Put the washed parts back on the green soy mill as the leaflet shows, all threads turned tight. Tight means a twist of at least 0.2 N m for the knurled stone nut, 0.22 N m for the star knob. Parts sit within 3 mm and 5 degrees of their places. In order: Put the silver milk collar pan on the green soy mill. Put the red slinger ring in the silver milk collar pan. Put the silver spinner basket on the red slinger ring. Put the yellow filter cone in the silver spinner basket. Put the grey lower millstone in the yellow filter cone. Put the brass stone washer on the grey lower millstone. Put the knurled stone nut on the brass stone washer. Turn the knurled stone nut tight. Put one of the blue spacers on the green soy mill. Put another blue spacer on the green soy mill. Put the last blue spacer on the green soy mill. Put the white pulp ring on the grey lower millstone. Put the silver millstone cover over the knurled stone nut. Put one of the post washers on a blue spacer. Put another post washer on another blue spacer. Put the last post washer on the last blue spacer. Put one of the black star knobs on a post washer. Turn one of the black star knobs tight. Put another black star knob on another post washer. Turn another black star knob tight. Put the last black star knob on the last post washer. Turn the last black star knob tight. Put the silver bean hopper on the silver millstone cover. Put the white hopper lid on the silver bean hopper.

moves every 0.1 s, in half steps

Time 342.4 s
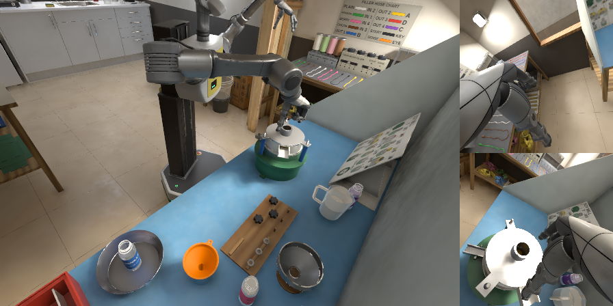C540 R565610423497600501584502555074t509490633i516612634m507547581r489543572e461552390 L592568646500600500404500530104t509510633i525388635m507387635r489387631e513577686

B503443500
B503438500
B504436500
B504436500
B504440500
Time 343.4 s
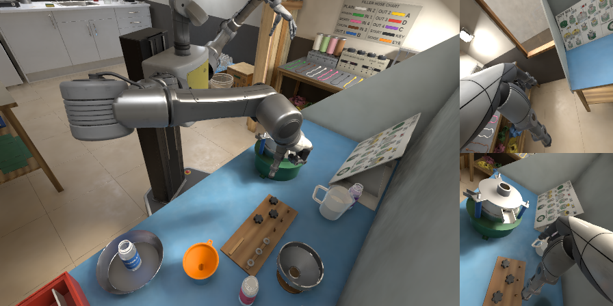C540 R551611366497600502584501555074t509490633i516612634m507547581r489543572e447551334 L577567589500600500404500530104t509510633i525388635m507387635r489387631e499578631

hold
hold
hold
hold
hold
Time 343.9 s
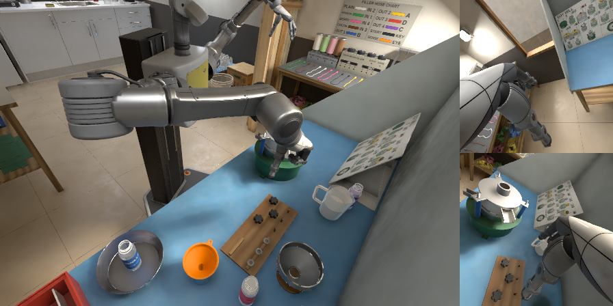C540 R551610366497600501584502555074t509490633i516612634m507547581r489543572e447551333 L577568589500600500404500530104t509510633i525388635m507387635r489387631e499578630

hold
hold
hold
Rt501505501i500497501
Rt501509501i500494501
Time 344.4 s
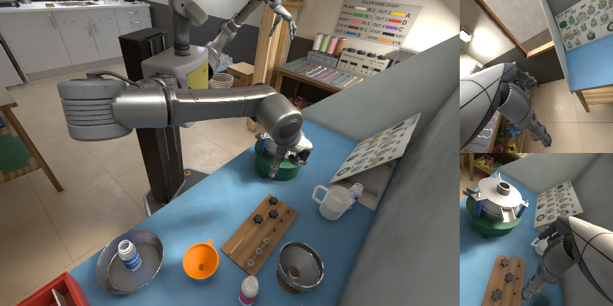C540 R551610365497600501584502555072t509491633i516612634m507547581r489543572e447551333 L577568589500600500404500530104t509510633i525388635m507387635r489387631e499578630

Rt502511500i500491501
Rt502510500i500490500
Rt502510499i500490500
Rt502510495i500490497
Rt502510492i500490494
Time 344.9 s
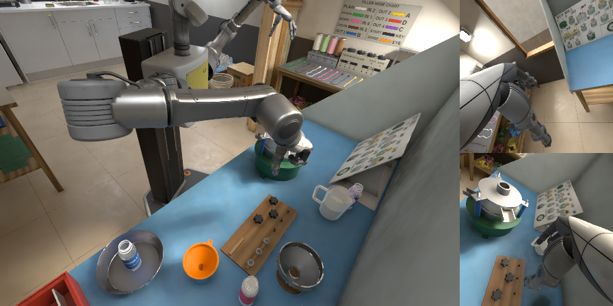C540 R551610365497600501584502555046t512509633i516595635m507547581r489543572e447551333 L577568589500600500404500530104t509510633i525388635m507387635r489387631e499578630

Rt503510490i500490491
Rt502509493i500491491
Rt502510496i501491494
Rt501507499i501490498
Ri500497500
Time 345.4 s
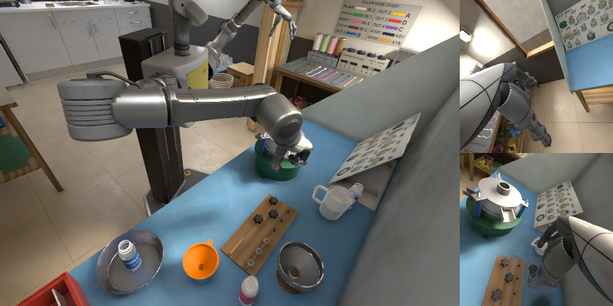C540 R551610365497600501584502555023t515524622i517579624m507547581r489543572e447551333 L577568589500600500404500530104t509510633i525388635m507387635r489387631e499578630

Rt500502500i500496500
Rt499498501i500499499
Rt499497502i501492498m500500498r500500499
Rt500500499i500499500m500500499r500501500
Rt501504498i500499500
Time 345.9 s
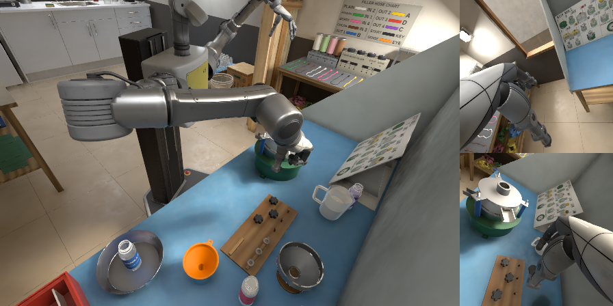C540 R551610365497600501584502555021t515523624i518572623m507547579r489543571e447551333 L577568589500600500404500530104t509510633i525388635m507387635r489387631e499578630

Rt501504499i500502501m500500501
hold
Rt500501500r500499500
hold
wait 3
R495502493500494500500
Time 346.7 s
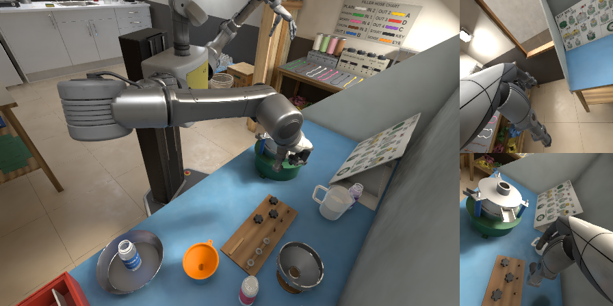C540 R551610365497600501584502555017t516527622i518574624m507547580r489543572e447551333 L577568589500600500404500530104t509510633i525388635m507387635r489387631e499578630

R490508483500482500500
R485516472500468500500
R480522460500454498500
R477526451500444498500
R475528449500440500500
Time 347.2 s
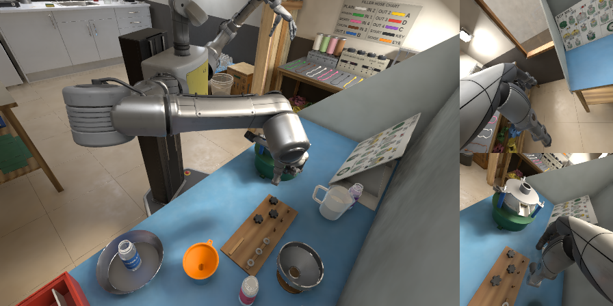C540 R547615357498600500561501580017t516527622i518574624m507547580r489543572e449554332 L577568589500600500404500530104t509510633i525388635m507387635r489387631e499578630

R475528449500438500500
R476528447500438500500e544512499
R474530447500438502500e548510501
R474530447500438502500
R474530447500438500500
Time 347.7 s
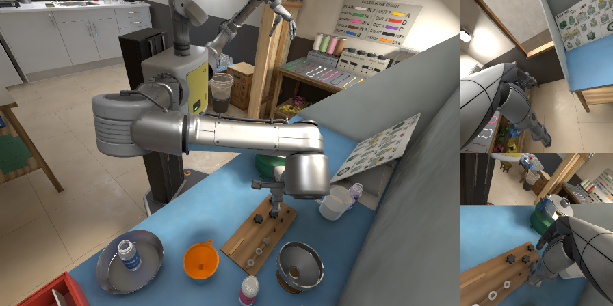C540 R540623343499600500507500600017t516527622i518574624m507547580r489543572e460558331 L577568589500600500404500530104t509510633i525388635m507387635r489387631e499578630

R474530447498438500500
R474528447498438502500
R474528447498438502500e546516505
R476530447498438502500e542518504
R476530447498438502500e534520504
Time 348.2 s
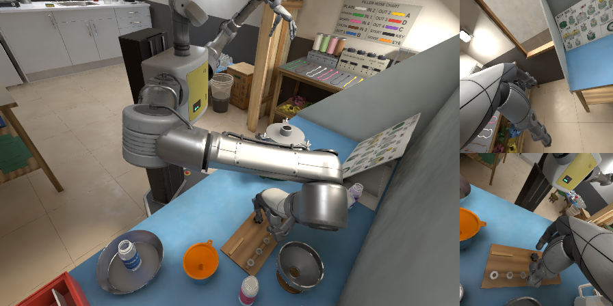C540 R534632328500600500450500587017t516527622i518574624m507547580r489543572e470563332 L577568589500600500404500530104t509510633i525388635m507387635r489387631e499578630

R475532449498438502500e528520503
R477536453498438500500e524520501
R482544466498448500500e518520500
R490552481498466502500
R497556494496482502500
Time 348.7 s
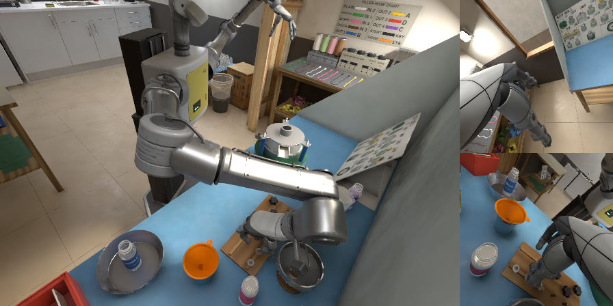C540 R529643318500600501416499554017t516527622i518574624m507547580r489543572e474569332 L577568589500600500404500530104t509510633i525388635m507387635r489387631e499578630

R498560498
R498554500
R498538500
R498522500500500498500
hold
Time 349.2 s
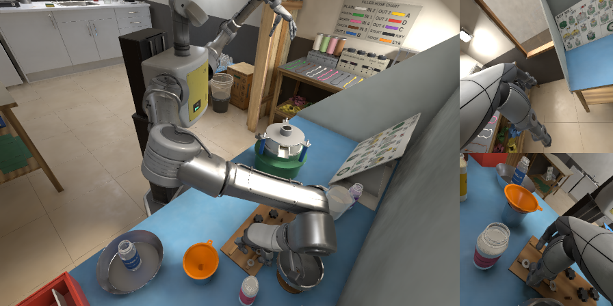C540 R529655318500600500414500551017t516527622i518574624m507547580r489543572e476575331 L577568589500600500404500530104t509510633i525388635m507387635r489387631e499578630

R498500502
hold
hold
R498508500
R496520502
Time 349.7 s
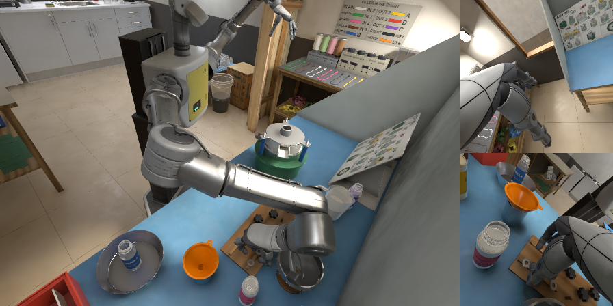C540 R529656318500600500414500551017t516527622i518574624m507547580r489543572e476575331 L577568589500600500404500530104t509510633i525388635m507387635r489387631e499578630

R498528502
R498532500
R498532500e512512503
R498526500e514508503
R498518500
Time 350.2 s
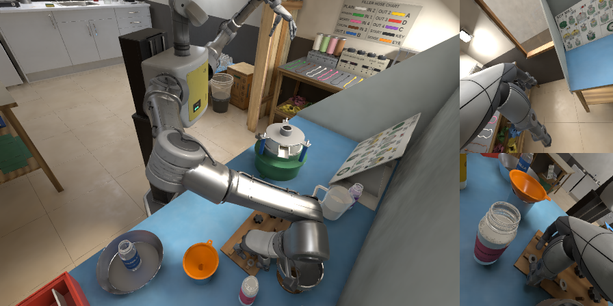C540 R529665318500600500414500551017t516527622i518574624m507547580r489543572e479578331 L577568589500600500404500530104t509510633i525388635m507387635r489387631e499578630

R498512502
R498506502
R498502500
R498500500
hold
Rt500501500i500498500
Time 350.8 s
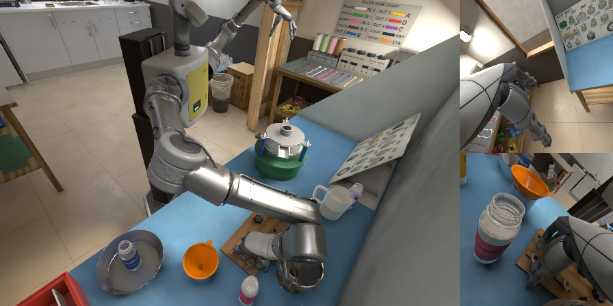C540 R529667318500600500414500551017t516527622i518574624m507547580r489543572e479579331 L577568589500600500404500530104t509510633i525388635m507387635r489387631e499578630

Rt501505500i500496500
Rt500501500i500499500
Rt500504499i500496498m500500498r500501498
Rt500501500i500498500m499500500r500501500
Ri500499500
Rt500504499i500497499m500500499r500500499
Rt500501500i500499500m500500501r500499500
